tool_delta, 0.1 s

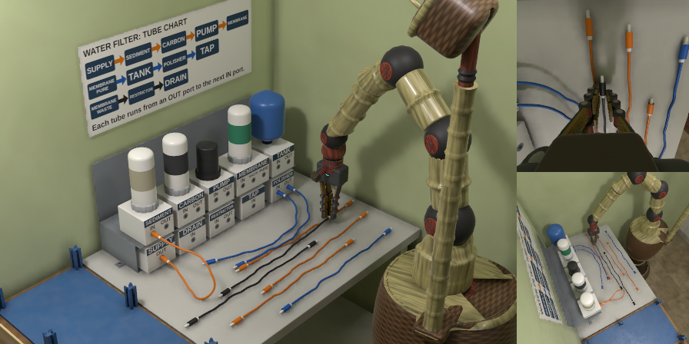R 230 1375 2118, 0 100 0, 73 0 -68, 13. Camera 1418, 0 50 87, 100 0 0

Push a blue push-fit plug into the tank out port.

R548506501500500504499
